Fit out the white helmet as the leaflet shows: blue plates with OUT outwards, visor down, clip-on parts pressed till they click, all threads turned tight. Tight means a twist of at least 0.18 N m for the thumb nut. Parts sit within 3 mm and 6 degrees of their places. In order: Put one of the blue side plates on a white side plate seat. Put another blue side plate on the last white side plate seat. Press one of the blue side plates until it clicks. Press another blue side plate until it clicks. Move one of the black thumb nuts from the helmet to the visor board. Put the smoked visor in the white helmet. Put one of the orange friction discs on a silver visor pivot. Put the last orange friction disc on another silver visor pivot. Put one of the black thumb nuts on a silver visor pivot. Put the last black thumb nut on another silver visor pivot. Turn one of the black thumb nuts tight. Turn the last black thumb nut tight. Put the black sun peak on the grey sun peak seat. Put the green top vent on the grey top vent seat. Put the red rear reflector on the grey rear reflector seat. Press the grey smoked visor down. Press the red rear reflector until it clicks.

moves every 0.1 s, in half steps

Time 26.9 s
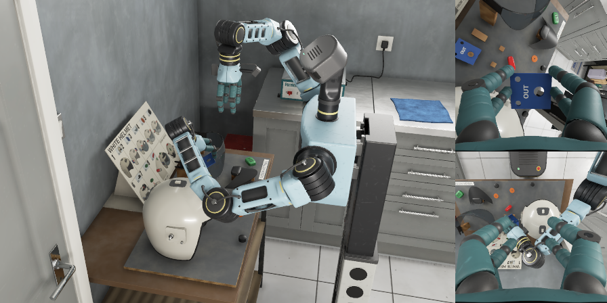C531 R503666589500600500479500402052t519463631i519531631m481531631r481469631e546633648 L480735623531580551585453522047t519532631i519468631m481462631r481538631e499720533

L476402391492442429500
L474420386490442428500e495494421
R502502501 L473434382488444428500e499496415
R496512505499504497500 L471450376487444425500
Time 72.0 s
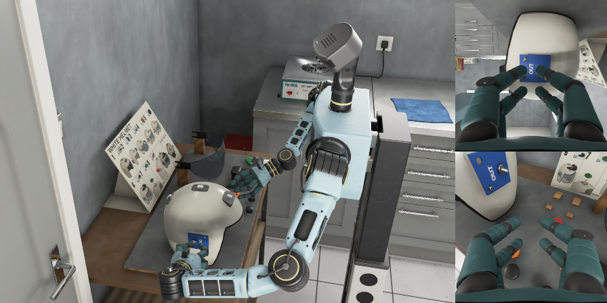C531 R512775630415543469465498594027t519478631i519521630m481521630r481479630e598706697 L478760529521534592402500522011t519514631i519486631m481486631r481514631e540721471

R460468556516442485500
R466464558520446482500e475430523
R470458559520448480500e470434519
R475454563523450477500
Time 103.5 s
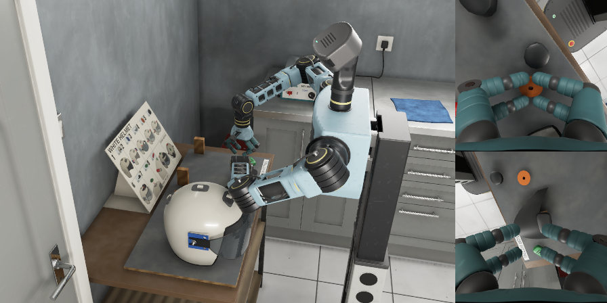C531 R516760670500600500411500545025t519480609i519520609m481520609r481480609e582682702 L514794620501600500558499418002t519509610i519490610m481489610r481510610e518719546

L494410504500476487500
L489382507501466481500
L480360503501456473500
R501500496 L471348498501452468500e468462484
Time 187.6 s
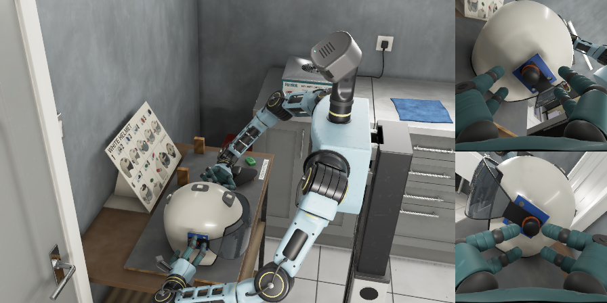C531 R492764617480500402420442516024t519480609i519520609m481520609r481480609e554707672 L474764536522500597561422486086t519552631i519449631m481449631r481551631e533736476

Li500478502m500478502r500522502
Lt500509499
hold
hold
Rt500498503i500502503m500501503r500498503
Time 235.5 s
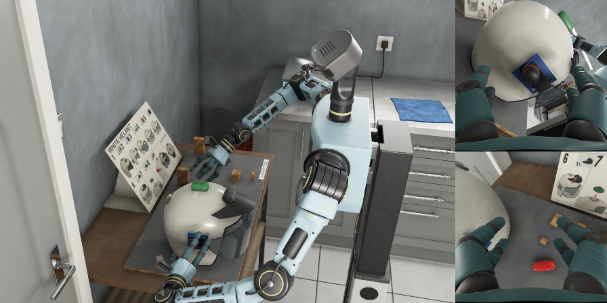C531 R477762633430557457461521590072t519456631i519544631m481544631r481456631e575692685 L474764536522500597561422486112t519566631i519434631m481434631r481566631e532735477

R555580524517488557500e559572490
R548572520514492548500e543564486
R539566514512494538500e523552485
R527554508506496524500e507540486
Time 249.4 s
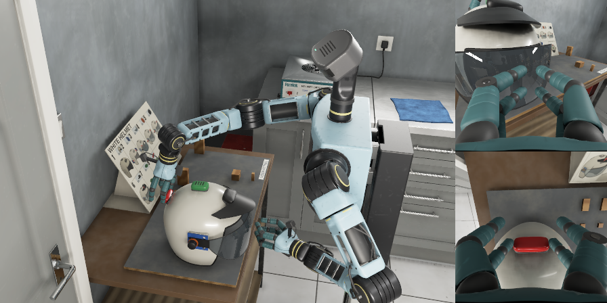C531 R447744584479598505524500597072t519456631i519544631m481536631r481464631e522693625 L530765564427500568568500573012t519514631i519486631m481486631r481514631e592728464

Rm500503500r500497500
Rm500505500r500495500
Rm500506500r500494500
Rm500506500r500494500
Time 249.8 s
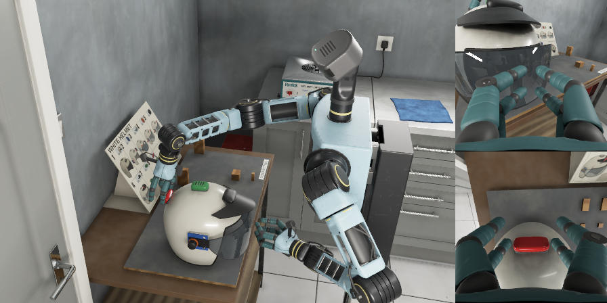C531 R447744584479598505524500597072t519456631i519544631m481540631r481460631e522693625 L530765564427500568568500573012t519514631i519486631m481486631r481514631e592728464

hold
R499496502
R495494502499500502500
R488488504
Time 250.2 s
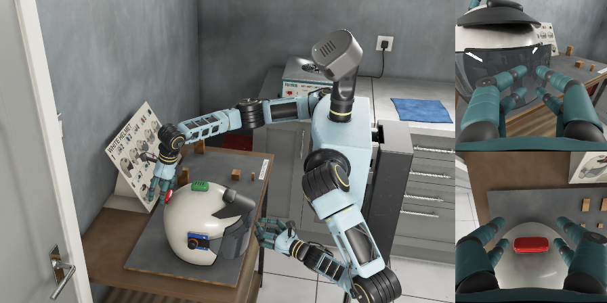C531 R447744584479598505523500597072t519456631i519544631m481544631r481456631e522693625 L530765564427500568568500573012t519514631i519486631m481486631r481514631e592728464

R485486505
R483484506
R486486503501498503500
R490488503
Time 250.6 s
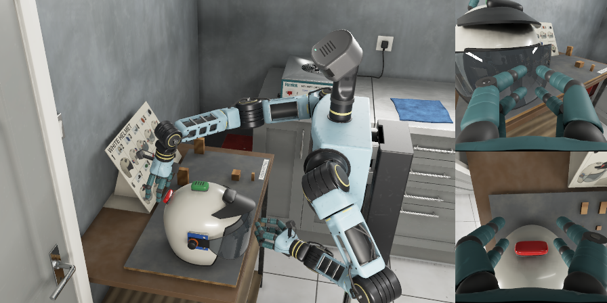C531 R444742585479598505523500597072t519456631i519544631m481544631r481456631e521691623 L530765564427500568568500573012t519514631i519486631m481486631r481514631e592728464

hold
R499496502499498502500
hold
hold
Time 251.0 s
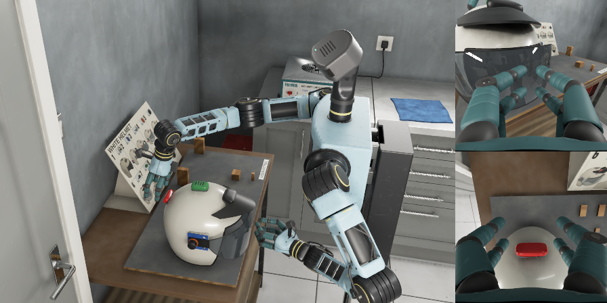C531 R443741585477597505522500597072t519456631i519544631m481544631r481456631e521690623 L530765564427500568568500573012t519514631i519486631m481486631r481514631e592728464

hold
Rt500512500i500488500m500488500r500512500
hold
Rt500512500i500489500m500488500r500512500
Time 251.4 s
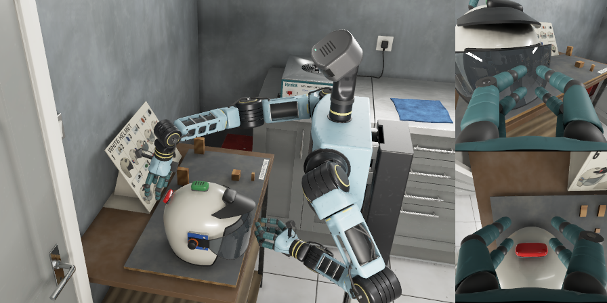C531 R443741585477597505522500598052t519466631i519535631m481535631r481465631e521690623 L530765564427500568568500573012t519514631i519486631m481486631r481514631e592728464

Rt500512500i500488500m500488500r500512500
Rt500512500i500488500m500488500r500512500
Rt500502500i500498500m500498500r500502500
Rt500507498i500488497m500489497r500511497
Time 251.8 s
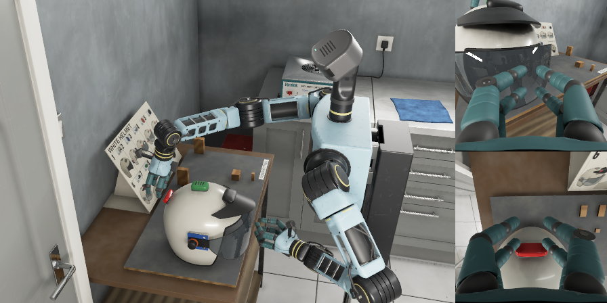C531 R443741585477597505522500598034t519476631i519526631m481525631r481474631e521690623 L530765564427500568568500573012t519514631i519486631m481486631r481514631e592728464

Rt500504500i500495500m500495500r500505500
Rt500507498i500489497m500490497r500510497
Rt500514495i500479491m500479492r500521492
Rt500503500i500495499m500496500r500504500
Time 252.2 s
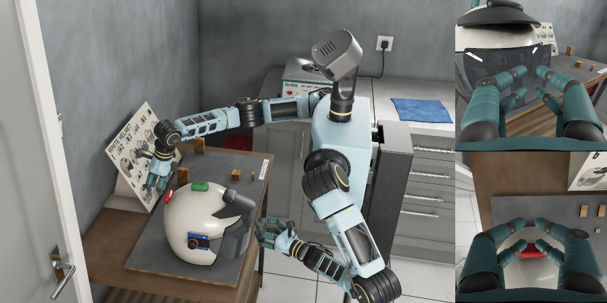C531 R443741585477597505522500598005t519488628i519509627m481510627r481490627e521690623 L530765564427500568568500573012t519514631i519486631m481486631r481514631e592728464

Rt500495502i500507503m500506503r500494503
hold
hold
L501500503
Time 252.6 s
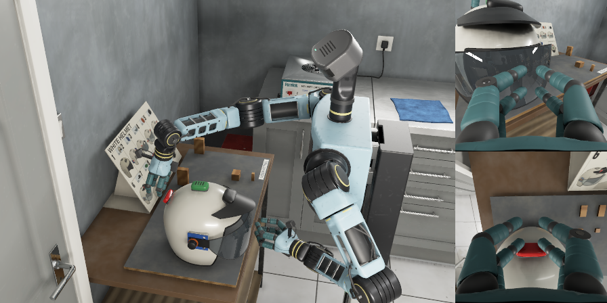C531 R443741585477597505522500598023t519480631i519519631m481519631r481481631e521690623 L530765564427500568568500573012t519514631i519486631m481486631r481514631e592728464

R504500499 L499500502
R506502500m500501500 L497500503
R509504499 L492500504
R511504500 L488500504
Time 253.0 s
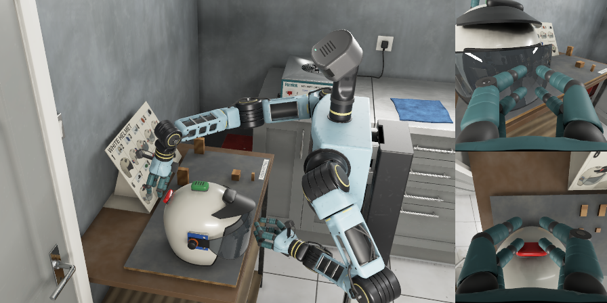C531 R444742585477597505522500598023t519480631i519520631m481520631r481481631e521691623 L529765564427500568568500573012t519514631i519486631m481486631r481514631e592728464

R513506500 L485500505
R515506501 L485500505
R513506498 L485500505
R513506498 L487500506
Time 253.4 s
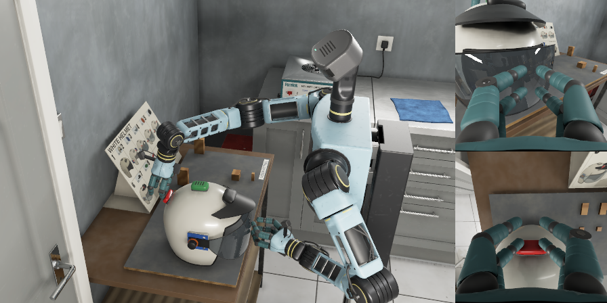C531 R446743585477597505522500598023t519480631i519520631m481520631r481481631e521692625 L526766565427500568568500573011t519514631i519487631m481487630r481514631e591729465

R513506498 L488498504
R513508498 L488498504
R516510497 L490498505i500497501m500497502
Rr500499500 L490498505i500495502m500495503
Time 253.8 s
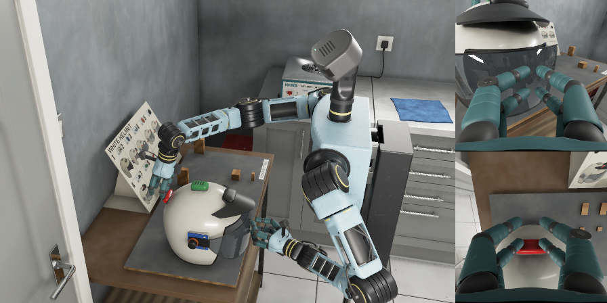C531 R446743585476597505522500597023t519480631i519520631m481520631r481480631e522692626 L525766565427500568568500573006t519514631i519492629m481492629r481514631e591729465

R516510497 L492498505i500493503m500492503
L492498505i500491504m500490504
Rm500501501 Li500489505m500488505
R515510495499498496500r500500501 Li500487505m500486505
Li500485505m500485506
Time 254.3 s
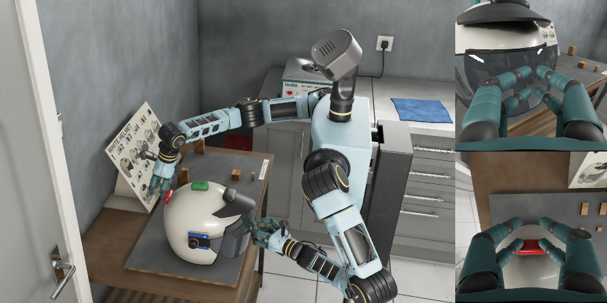C531 R446743585476597505522500597023t519480631i519520631m481519631r481480631e522692627 L525766565427500568568500573005t519514631i519493628m481493628r481514631e591730465

R515510495 Li500484505m500483506
Li500483506m500482506
Rr500499501 Li500482506m500481506
R515510495 Li500481506m500480506
R512508496m500501501 L497498501i500480505m500479505
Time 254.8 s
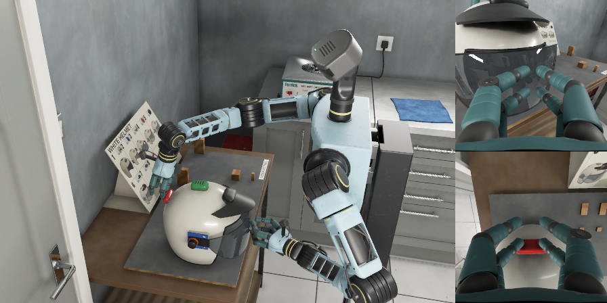C531 R446743585476597505522500598023t519480631i519520631m481520631r481480631e522692626 L525766566427500568568500573007t519514631i519491630m481491630r481514631e591730465

R508504496 L503498499i500480505m500479505
R503494497 L514496497i500480505m500479505
R501482498 L524496494i500482504m500480504
R501466498m500501500 L535496492i500485503
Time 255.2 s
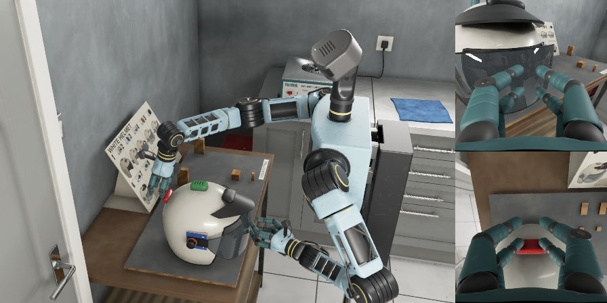C531 R445742585477597505522500597023t519480631i519520631m481520632r481480632e521692625 L527766565427500568568500573019t519514631i519479633m481479633r481514631e592729465

R501452498 L544498491i500491501m500490501
R504448499m500500499r500500499 L548500490i500508498m500508498
R508452501 L543500492i500514497m500514497
R510460502 L534500495i500513497m500514497
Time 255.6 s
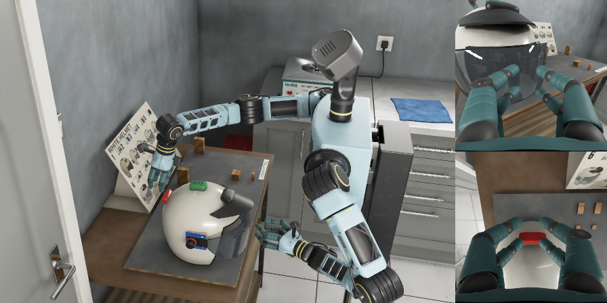C531 R446735584478597505522500598023t519480631i519520631m481521631r481480631e521688625 L534765563427500568568500573020t519514631i519478633m481477633r481514631e593726463

R508472501 L522500497i500508498m500509498
R506484500 L513500498e495498496
hold
hold
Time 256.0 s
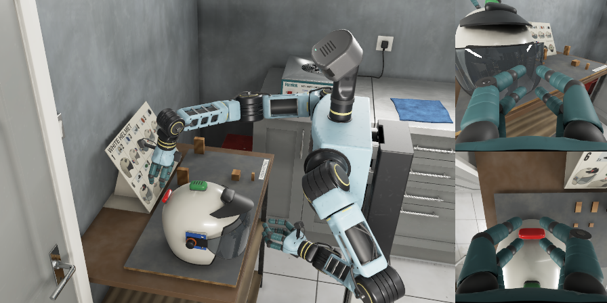C531 R446731584478597505522500598023t519480631i519520631m481521631r481480631e521686626 L536765563427500568568500573013t519514631i519485631m481485631r481514631e593726463

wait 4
L502500501
hold
hold
R502492501t500490500i500511500m500510500r500490500 L509500499t500509500i500491500m500491500r500510500
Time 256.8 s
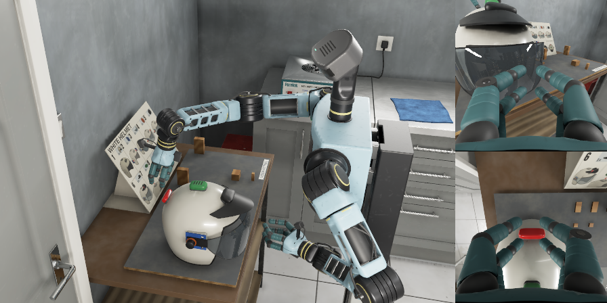C531 R446731584478597505522500598023t519480631i519520631m481521631r481480631e521686626 L536765563427500568568500573012t519514631i519485631m481486631r481514631e593726463

R504482501t500478500i500523500m500522500r500478500 L518500498t500521500i500479500m500479500r500522500
R504468501t500479500m500521500r500479500 L532500495t500527500i500473500m500473500r500527500
R504456501 L543500492e500490489
R504448501r500493500 L553500490i500488499e495492485
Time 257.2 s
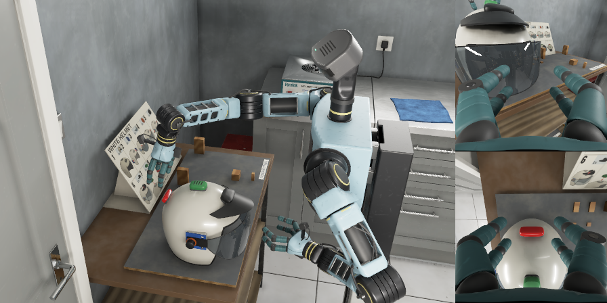C531 R446727584478597505522500598067t519458631i519541631m481542631r481459631e521685626 L541766562427500568568500573065t519541631i519460632m481460632r481540631e594725462

R504446501 L555500490e494492487
R502454501 L546500489
R502464501i500501500 L534500493
R502478501 L522500497500500500500
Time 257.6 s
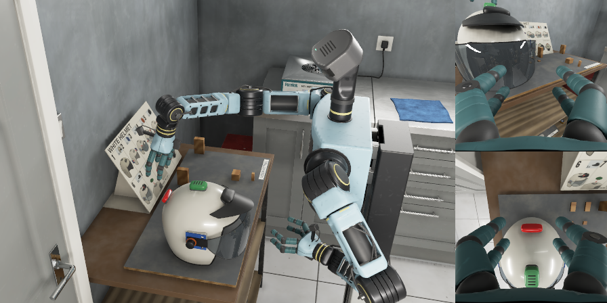C531 R446720584478597505521500598069t519457631i519542631m481543631r481457631e520681625 L548766560427500568568500573070t519543631i519457631m481458631r481543631e593723460

hold
hold
hold
hold
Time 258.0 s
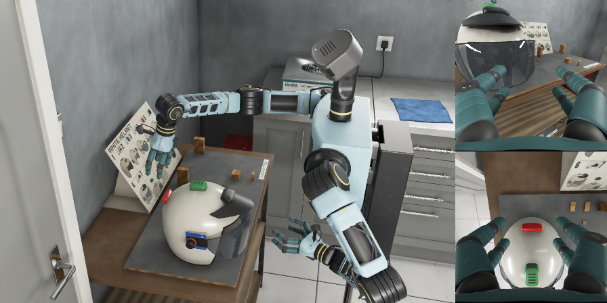C531 R446719584478597505522500598069t519457631i519543631m481543631r481457631e520680625 L549766560427500568568500573070t519543631i519457631m481458631r481543631e594723460

hold
hold
hold
hold
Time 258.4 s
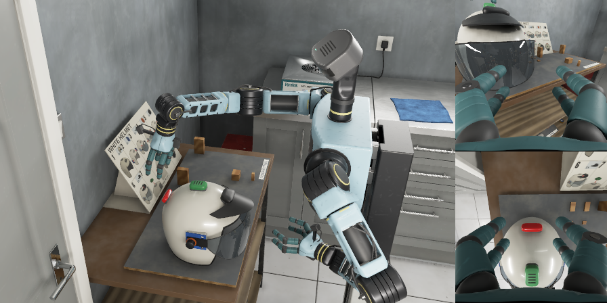C531 R446719584478597505522500598069t519457631i519543631m481543631r481457631e520680625 L549766560427500568568500573070t519543631i519457631m481458631r481543631e594723460

done
